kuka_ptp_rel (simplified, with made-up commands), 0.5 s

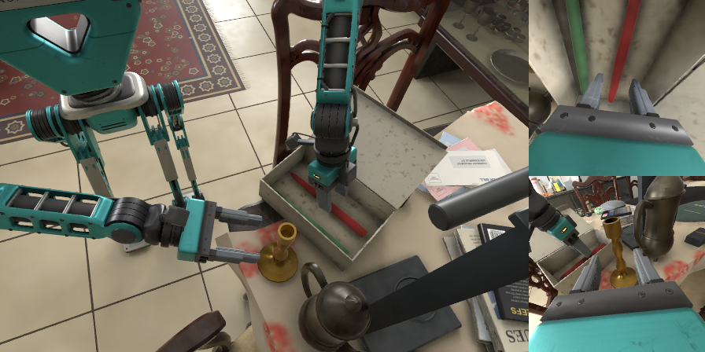R joints 64 4 -88 69 -130 3 16, 537 220 122, 40 89 -21, 91 -41 0, 58. L joints -55 126 18 97 89 -37 62, 481 429 49, 27 13 -95, -41 91 1, 47. Torso joints 145. Camera 724 136 662, -47 24 -85, 36 93 6

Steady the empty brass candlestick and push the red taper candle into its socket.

R: PTP_REL {A1 1.35, A2 -2.03, A3 -2.16, A4 -3.19, A5 1.54, A6 -1.78, A7 0.53}
L: PTP_REL {A1 -7.24, A2 2.23, A3 1.98, A4 -4.95, A5 0.49, A6 3.82, A7 -0.06}
